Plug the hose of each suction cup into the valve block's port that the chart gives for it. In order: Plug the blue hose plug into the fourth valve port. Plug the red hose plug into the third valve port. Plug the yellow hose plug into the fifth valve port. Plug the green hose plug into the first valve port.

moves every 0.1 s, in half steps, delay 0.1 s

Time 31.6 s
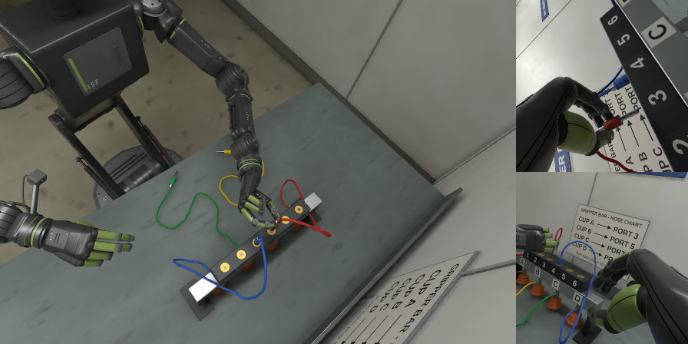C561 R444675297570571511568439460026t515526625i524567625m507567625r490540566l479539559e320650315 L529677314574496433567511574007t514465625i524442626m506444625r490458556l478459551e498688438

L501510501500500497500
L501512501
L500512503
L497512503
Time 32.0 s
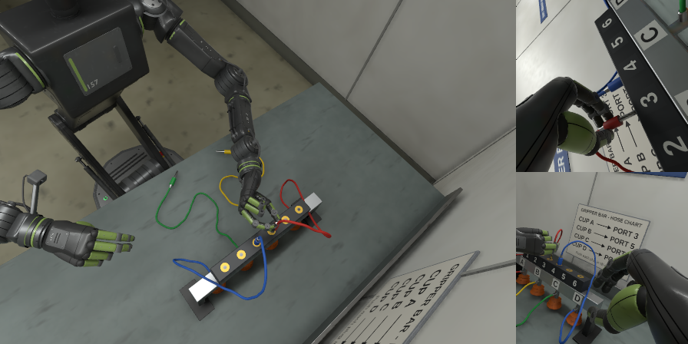C561 R444675297570571511568439460026t515526625i524567625m507567625r490540566l479539559e320650315 L530680314574495433567511574007t514465625i524442626m506444625r490458556l478459551e497689437

L500514503
hold
hold
hold
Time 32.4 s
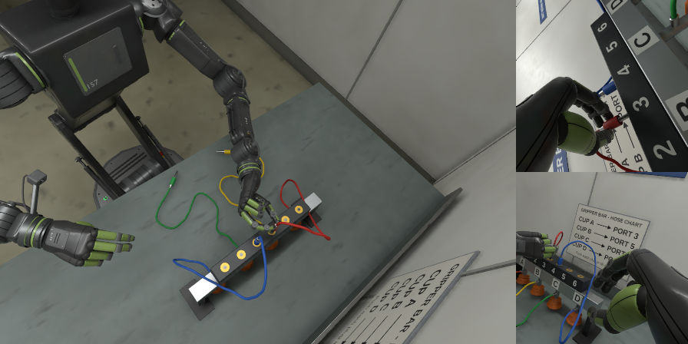C561 R444675297570571511568439461026t515526625i524567625m507567625r490540566l479539559e320650315 L530682314574495433567511574007t514465625i524442626m506444625r490458556l478459551e496691437

hold
hold
hold
L499498504
hold
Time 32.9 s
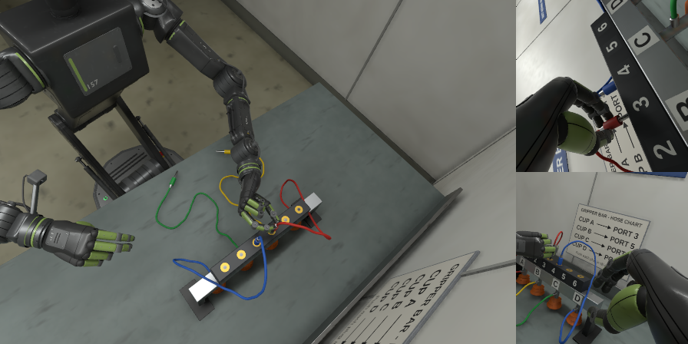C561 R444675297570571511568439461026t515526625i524567625m507567625r490540566l479539559e320650315 L530682314574495433567511574006t514465625i524442626m506444624r490458556l478459551e496691437

hold
hold
hold
L500502503
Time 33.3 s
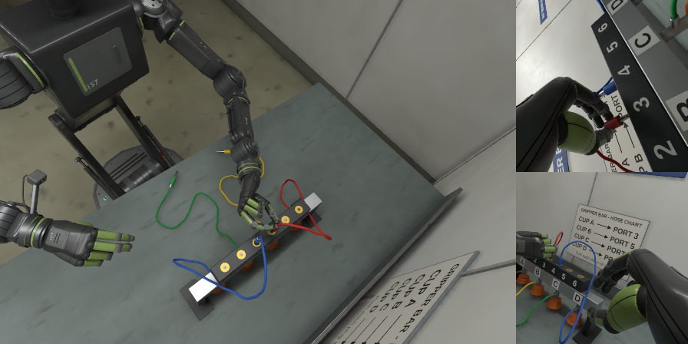C561 R444675297570571511568439461026t515526625i524567625m507567625r490540566l479539559e320650315 L529682314574495433567511574005t514463624i524442626m506445624r490458556l478459551e496691438

L500506503
L501512504
L501518504
hold
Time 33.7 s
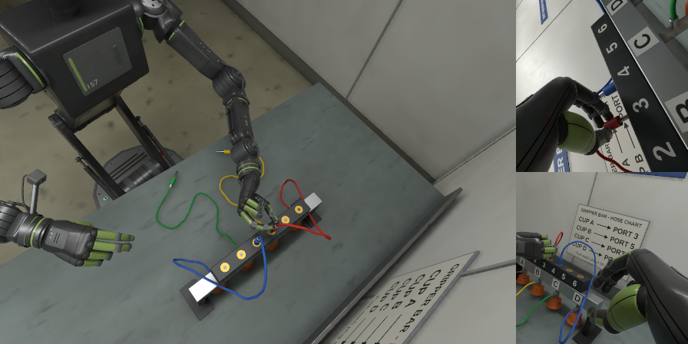C561 R443675297570571511568439461026t515526625i524567625m507567625r490540566l479539559e320650315 L529683314574494433567511574004t512463624i524442626m506444624r490458556l478459551e496692437

hold
hold
L503514503501498499500t507481492m499510495r500499500
L503516503500498497500
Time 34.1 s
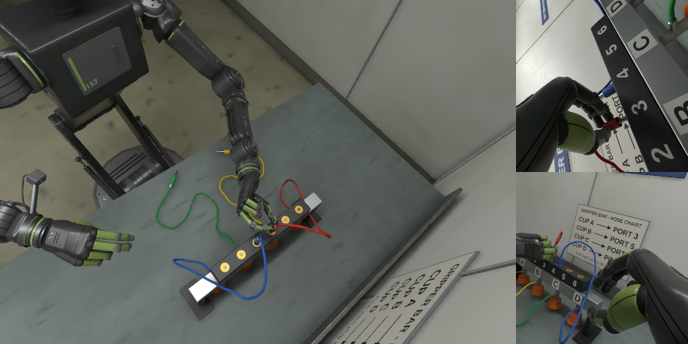C561 R443675298570571511568439461026t515526625i524567625m507567625r490540566l479539559e320650314 L529683314574494433567511573003t511462624i524443626m506444624r490458556l478459551e495692437

L503518503501500496500
L503516503t507489497i498510497m500507497
L506516503501498499500t504496499i499506498m501503499r500500501l500500501
Lt503499500i499504499m501501500r500501503l501501502
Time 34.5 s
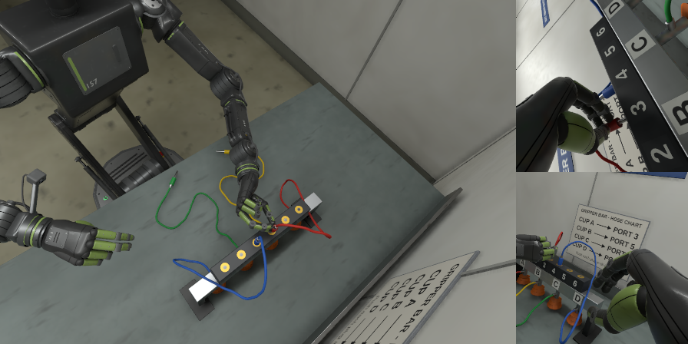C561 R443675298570571511568439461026t515526625i524567625m507567625r490540566l479539559e320650314 L528683314574491433568510573000t512458622i524444625m505446624r490457556l478459551e494694437

hold
Lr500501503l501501503
L506516503l500500502
L504510504501500501500t503502501i500501499m500498500r500500502l500500502
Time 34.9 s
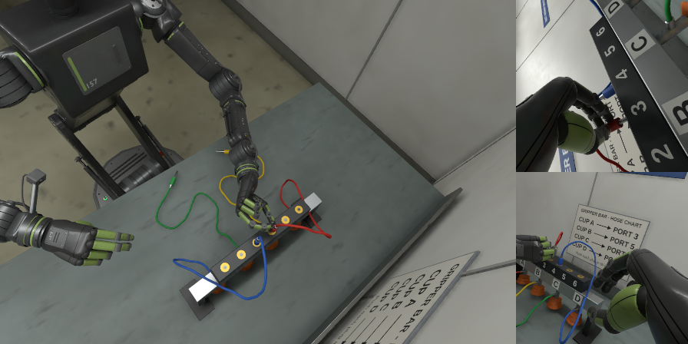C561 R443675298570570511568439461026t515526625i524567625m507567625r490540566l479539559e320650314 L528683314574490433567510573000t513458622i524444626m506446625r490459559l479460553e493695437

L501504507500500500500t503508501i500495499m501493500r500501504l500500503
L500500506t502513502i500492500m501490501r500501505
L500498503t501512502i500492500m501490501r500501505
Lt500508501m500495500r500500502l500500502
